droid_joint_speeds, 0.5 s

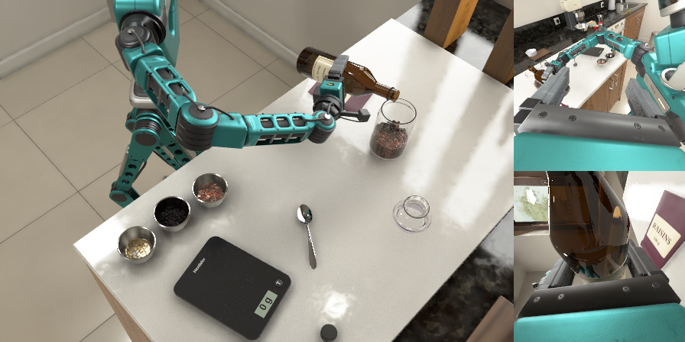R joints 97 60 -113 81 15 51 -28, 562 -208 159, 34 94 -7, 15 -12 -98, 79. L joints 75 29 -8 115 -59 87 -13, 294 86 414, -9 -96 -28, -96 16 -24, 94. Torso joints 202. Camera 355 -1201 1109, -1 58 -81, 100 2 1

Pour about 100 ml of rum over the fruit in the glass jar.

[0.02, 0.01, 0.00, 0.01, 0.05, 0.02, 0.15, 0.35, 0.00, 0.00, 0.00, 0.00, 0.00, 0.00, 0.00, 0.00, 0.000]
